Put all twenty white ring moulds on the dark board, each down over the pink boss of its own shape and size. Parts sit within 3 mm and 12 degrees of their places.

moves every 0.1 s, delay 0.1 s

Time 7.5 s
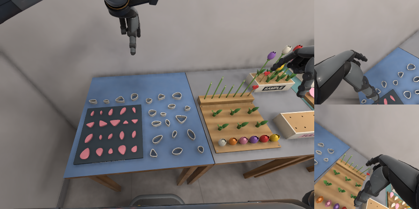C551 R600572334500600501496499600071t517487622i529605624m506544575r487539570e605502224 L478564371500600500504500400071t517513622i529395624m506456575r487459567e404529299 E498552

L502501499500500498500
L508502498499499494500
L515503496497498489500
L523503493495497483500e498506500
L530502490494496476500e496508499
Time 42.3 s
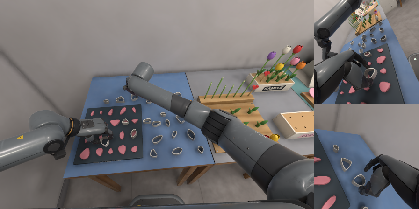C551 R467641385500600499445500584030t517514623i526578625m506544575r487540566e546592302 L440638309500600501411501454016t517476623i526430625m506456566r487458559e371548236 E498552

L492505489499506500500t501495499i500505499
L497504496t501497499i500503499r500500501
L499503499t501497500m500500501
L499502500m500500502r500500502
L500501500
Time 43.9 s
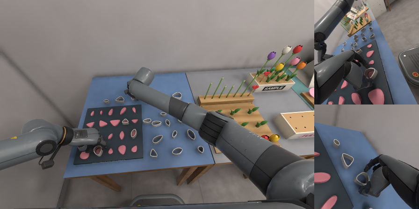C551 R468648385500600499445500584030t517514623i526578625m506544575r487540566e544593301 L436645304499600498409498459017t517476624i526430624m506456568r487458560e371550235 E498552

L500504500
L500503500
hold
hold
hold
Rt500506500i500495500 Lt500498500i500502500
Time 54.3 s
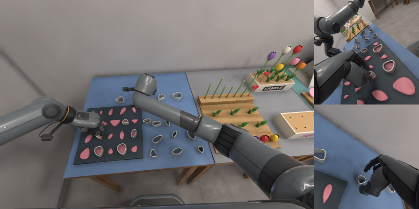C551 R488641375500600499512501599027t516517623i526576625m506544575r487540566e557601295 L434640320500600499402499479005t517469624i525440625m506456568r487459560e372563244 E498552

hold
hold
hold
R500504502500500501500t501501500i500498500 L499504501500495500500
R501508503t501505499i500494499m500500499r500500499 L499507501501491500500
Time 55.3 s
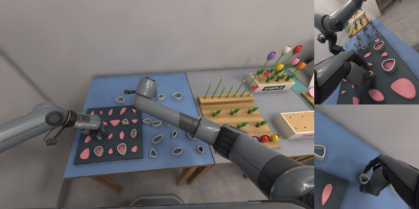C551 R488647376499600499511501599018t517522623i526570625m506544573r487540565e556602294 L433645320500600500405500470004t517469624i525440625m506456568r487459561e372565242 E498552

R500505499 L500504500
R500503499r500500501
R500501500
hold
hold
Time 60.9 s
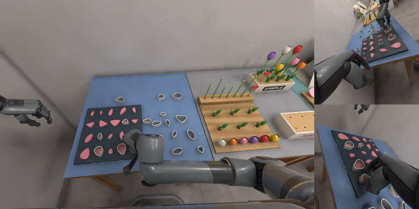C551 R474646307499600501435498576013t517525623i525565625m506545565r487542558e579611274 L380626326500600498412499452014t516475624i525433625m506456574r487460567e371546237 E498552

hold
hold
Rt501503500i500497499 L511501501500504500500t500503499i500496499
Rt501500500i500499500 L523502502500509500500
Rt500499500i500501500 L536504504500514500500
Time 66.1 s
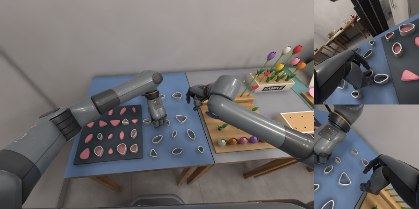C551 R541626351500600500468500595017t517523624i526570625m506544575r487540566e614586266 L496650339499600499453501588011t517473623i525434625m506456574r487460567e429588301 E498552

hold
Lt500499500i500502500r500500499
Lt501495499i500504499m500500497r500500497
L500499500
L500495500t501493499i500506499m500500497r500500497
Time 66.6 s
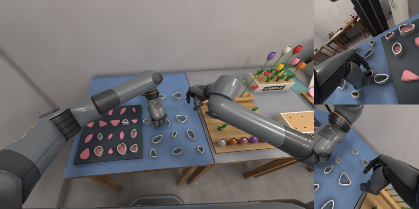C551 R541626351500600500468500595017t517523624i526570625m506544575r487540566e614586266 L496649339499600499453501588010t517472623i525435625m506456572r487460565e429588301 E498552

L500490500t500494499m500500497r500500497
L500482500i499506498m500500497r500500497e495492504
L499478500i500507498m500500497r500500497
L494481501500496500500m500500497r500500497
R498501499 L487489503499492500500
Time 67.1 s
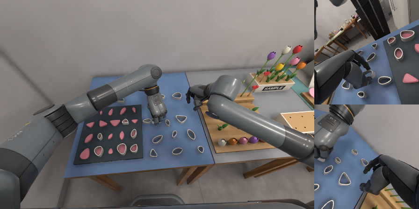C551 R541626351500600500468500595017t517523624i526570625m506544575r487540566e614586266 L496642339499600499452500588009t516471623i525436625m506456568r487460561e427585302 E498552

R489503498500503500500 L478493505499487500500t502494499m500500497r500499498
R478506497500507500500 L472494507500483500500
R464509494500511500500 L468494509500481500500
R454511492500515500500 L468496509500481500500
R450512491500516500500 L468497508500481500500
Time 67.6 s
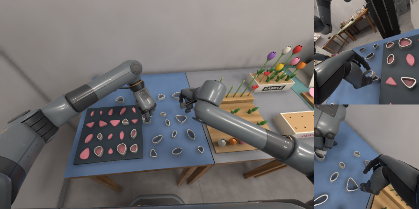C551 R529629349500600499480501598017t517523624i526570625m506544575r487540566e607592269 L483638343499600499430500571009t516471623i525436625m506456565r487459558e415585297 E498552

R450513492501516499500e455526522 L469497508500481500500
R449513492501516499500e452522521 L469497508500481500500
R449513491500516500500e449520518 L469498508500481500500
R450513491500516500500e447517515 L469499508500482500500
R453512492500515500500e448512511 L469500508500482500500
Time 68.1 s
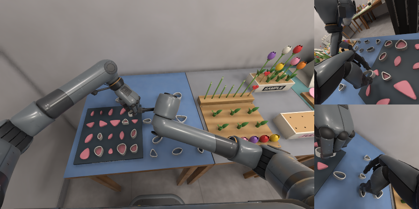C551 R500637345500600499514501599017t517523624i526570625m506544575r487540566e577608282 L465636347499600499408500539009t517471624i525436625m506456565r487459558e399584286 E498552

R463509494500511500500e459507507 L469500508500481500500
R476506495500507500500 L469501508501481500500
R490505497500504500500 L470501508501482501500
R497504499 L470501508500481501500e484493484
L470503508500481500500
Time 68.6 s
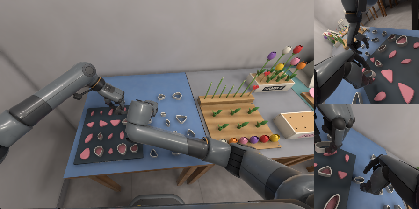C551 R488641343500600499527501596017t517523624i526570625m506544575r487540566e564610283 L448637352499600499400499505009t517471624i525436625m506456565r487459558e390582277 E498552

R501501500 L470504508500482500500
L477505506500486500500
L485505504501491500500
L493505501
L498504500
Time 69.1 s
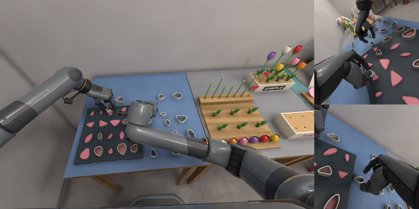C551 R488641343500600499526501596017t517523624i526570625m506544575r487540566e564610283 L437639354499600499401499483009t517471624i525436625m506456565r487459558e386581271 E498552

R500500500 L501503500500500500500
L501502500
hold
hold
hold
R500504502501497500500 L500506500500497500500
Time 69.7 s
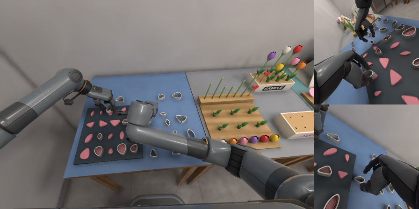C551 R488641343500600499526501596017t517523624i526570625m506544575r487540566e564610283 L438640354499600499401499483009t517471624i525436625m506456565r487459558e386582271 E498552

R500509503501494501500 L499512500499495500500
R501512502500495501500 L499514499499496500500
R501512501 L500510500
R500511500 L500507500
R500510499 L500504500
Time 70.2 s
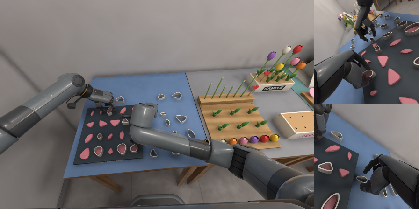C551 R488646344499600500521500598017t517523624i526570625m506544575r487540566e566610282 L437646354499600499402499478009t517471624i525436625m506456565r487459558e387584270 E498552

R500508499
R500505500
hold
hold
R500500500
Lt502493498r500499499
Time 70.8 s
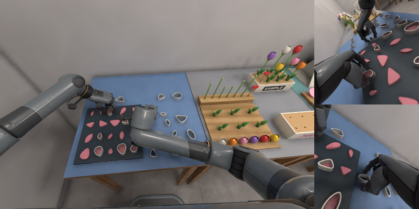C551 R488649344499600500521500598017t517523624i526570625m506544575r487540566e566611281 L437646354499600499402499478009t517471624i525436625m506456565r487459558e387584270 E498552

Rt500503500i500498500 Lt502495499i499505499
Rt500505500i500496500 L500500500t501498500i500502500r500500501
Ri500496500 Lt500501500i500499500r500501501
Rt500504500i500495500 Lt499502500
Rt500504500i500495500 Lt500502500i500498500
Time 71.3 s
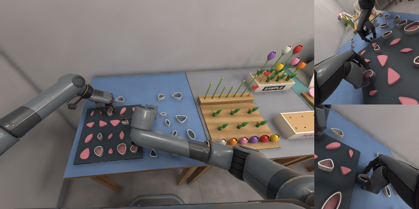C551 R488649344499600500521500598010t517528624i525565625m506544575r487540566e566611281 L437646354499600499402499478011t517472624i525434625m506456565r487459559e387584270 E498552

Ri500495500 Lt500503500i500498500
Rt500499500i500499500 Lt500506500i500495500m500500502r500500501
Rt501503499i500496499m500500499r500500499 Lt500508500i501492500m500501505r500501504
Rt501507498i500494498m500500497r500500497 Lm500500506r500501506
Lm500500506r500501506
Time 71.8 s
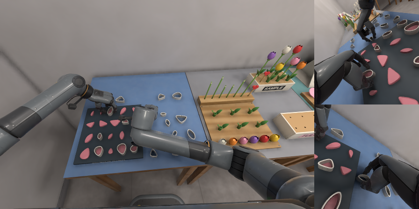C551 R488649344499600500521500598007t517529623i525562625m506544573r487540565e566611281 L437646354499600499402499478022t516480624i526427625m506457569r487460562e387584270 E498552

Ri499494498m500500497r500500497 Lm500500505r500500504
Rm500500497r500500497
R500499500m500500497r500500497 L500499500m500500502
R500495500m500500497r500500497 L500496500
R500489500 L500491500
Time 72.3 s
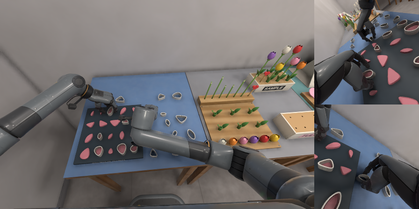C551 R488648344499600500521500598007t517529623i525562625m506544569r487540561e566611282 L437646354499600499402499478024t516481624i526425625m506457574r487460566e387584270 E498552

R500482500m500500497r500501498 L500484499
R500478500e500495507 L499480499
R499482501500496500500 L491481498500499500500
R497489503500492500500r500501499 L480483497500497500500
R495494504500487500500 L467485495500496500500
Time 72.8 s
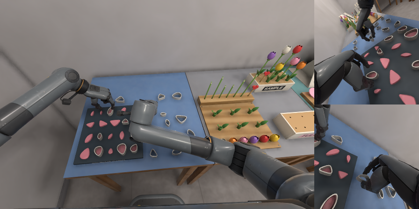C551 R488640344499600500515500599007t517529623i525562625m506544566r487541558e567609284 L433637354499600499403499476024t516481624i526425625m506456575r487460566e383580268 E498552

R493495505500483500500 L458485494500495500500
R493495506500482500500 L454486493500494499500
R493496507500482500500 L454487493499493499500e487482483
R493497506500481500500 L454489493499493500500
R493498506500481500500 L454489494500494500500
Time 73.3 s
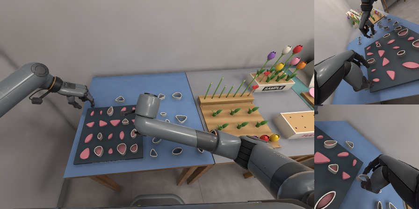C551 R484637347500600500482500598007t517529623i525562625m506544566r487542558e572605288 L410629350500600499406500465024t516481624i526425625m506456575r487460566e376571259 E498552

R493497506500481501500e509488508 L454491493500494500500
R493498507500482501500e509488509 L454493493500494500500
R493498506500482501500 L455495493500494501500
R493499506500482500500 L456496494499494501500
R493498507500482500500 L466499495499495500500
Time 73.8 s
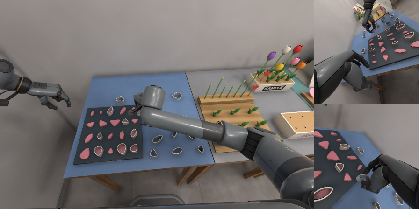C551 R480636350499600500453500588007t517530623i525562625m506544566r487542558e575600292 L388626347500600499410500456024t516482624i526425625m506456575r487460566e374567254 E498552

R494500507500481500500 L478502497500497500500
R493499507500481501500 L490502499
R493500506500482501500
R494500506500482500500 L500500500
R494500506500481500500
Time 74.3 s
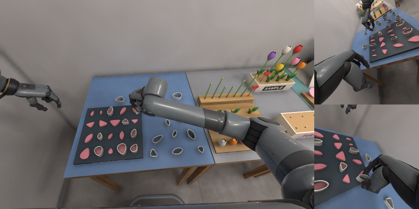C551 R476636354500600500423500564007t517530623i525562625m506544566r487542558e575593298 L379626346500600499412500453024t516482624i526425625m506456575r487460566e374566253 E498552

R493500506500481500500
R493501507500482500500
R493501506500482500500
R493501506500482501500
R493501507499481501500
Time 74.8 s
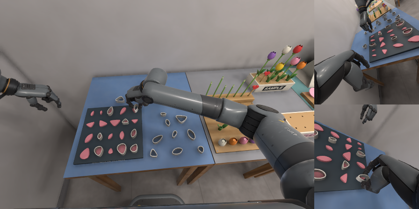C551 R472637358499600500406500534007t517530623i525562625m506544566r487542558e572586304 L379626346500600499412499453024t516482624i526425625m506456575r487460566e374566253 E498552

R493502507500481500500
R493502506500482500500
R493503505500482500500
R495504505500486500500
R497505503500491500500
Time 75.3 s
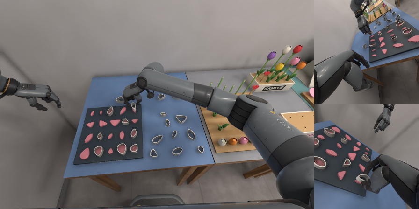C551 R469638361500600499400500503007t517530623i525562625m506544566r487542558e563582308 L379626346500600499412499453024t516482624i526425625m506456575r487460566e374566253 E498552

R499504502
R500503500
R500502499
hold
R500501500
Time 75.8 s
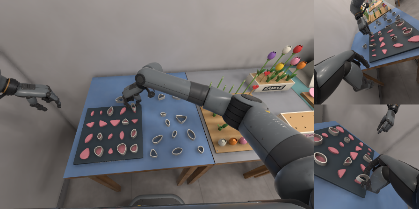C551 R468640361499600499400499499007t517530623i525562625m506544566r487542558e561582309 L379626346500600499412499453024t516482624i526425625m506456575r487460566e374566253 E498552

hold
hold
hold
R501505500500499501500
R501511501
R500512501
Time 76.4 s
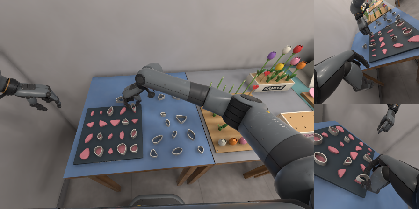C551 R468641361499600499400499499007t517530623i525562625m506544566r487542558e561582308 L379626346500600499412499453024t516482624i526425625m506456575r487460566e374566253 E498552

R500509500
R500506500
R500504500
hold
hold
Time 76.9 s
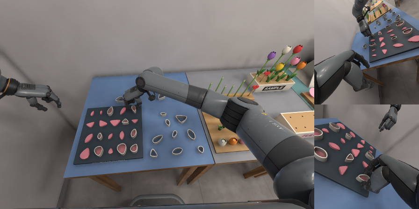C551 R468645361499600499400499499007t517530623i525562625m506544566r487542558e559584308 L379626346500600499412499453024t516482624i526425625m506456575r487460566e374566253 E498552

hold
Rt501503499i500497499 L511501495500501500500t500501500
Rt501500500i500499500 L523503491500503500500
Rt500499500i500501500 L536504486500505500500e496492487
Rt500498500i500502500e501497501 L545504483500506500500
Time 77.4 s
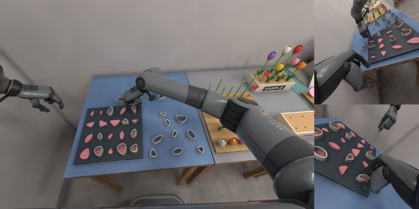C551 R468645361499600499400499499008t517529623i525562625m506544566r487542558e559584307 L384627344500600499411499454025t516482624i526425625m506456575r487460566e373566251 E498552

Ri500502500 L549506481500507500500
Rt500497500i500503500 L549506481500507500500
R500497499t500498500i500503500m500500502r500499502 L549506481500507499500
R500491499i500503500m500500504r500499504 L550506481500507499500
R500484500t500499500m500500506r500499505 L550506480500507500500
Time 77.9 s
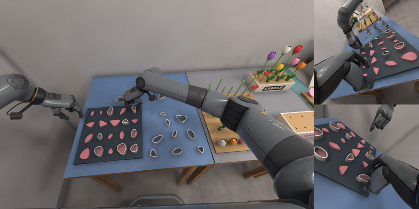C551 R468645361499600499400499499013t517526623i525566625m506544567r487541559e560583308 L412630333500600499406499467025t516482624i526425625m506456575r487460566e372563245 E498552

R502480500m500500506r500499505 L550505480500507500500
R509482496m500500505r500499504 L550506481500507499500
R519488492r500500503 L550506482500507499500
R531493487500499500500r500500502 L550506481500507500500
R539495483500498500500 L550506480500507500500
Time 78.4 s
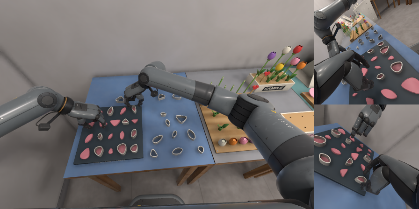C551 R472637360499600499400499499014t517525623i525568625m506544574r487540565e566581308 L436633324500600499402500478025t516482624i526425625m506456575r487460566e373566246 E498552

R543497481e544498485 L550505480500507500500
R543499481499498500500 L550505481500508499500
R542502480499498500500 L549506481500508499500
R542504481500498500500 L549507481500507500500
R543505481 L550506480500507500500
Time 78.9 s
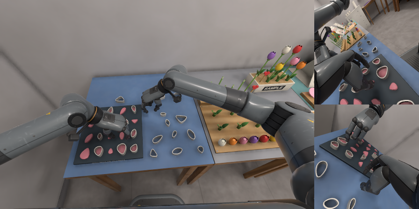C551 R496636349499600500400499495014t517525623i525568625m506544574r487540566e593581297 L465637313500600498400500493025t516482624i526425625m506456575r487460566e379581254 E498552

R541507482499498499500 L549505480500507500500
R532509486 L549505481500507500500
R520508491 L547506482500507499500
R509507496500500500500 L536505486500505499500
R502505499 L523503491500503500500
